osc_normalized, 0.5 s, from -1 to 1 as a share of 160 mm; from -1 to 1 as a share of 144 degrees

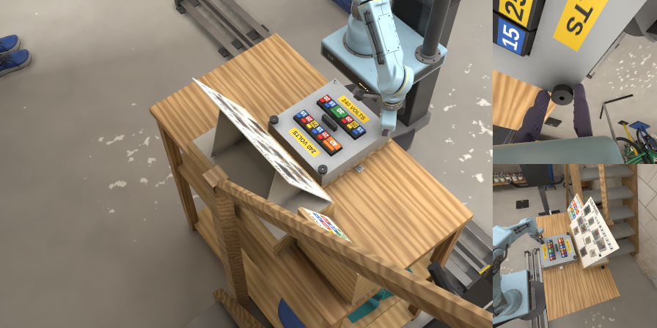R 341 380 83, 1 1 -100, -73 -69 -1, 36. Base. Camera 1253 1090 1613, -27 -47 -84, -81 59 -6

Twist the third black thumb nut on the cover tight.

[0.055, 0.002, -0.001, -0.002, -0.002, 0.200, 1.00, 0.000, 0.000, 0.000]
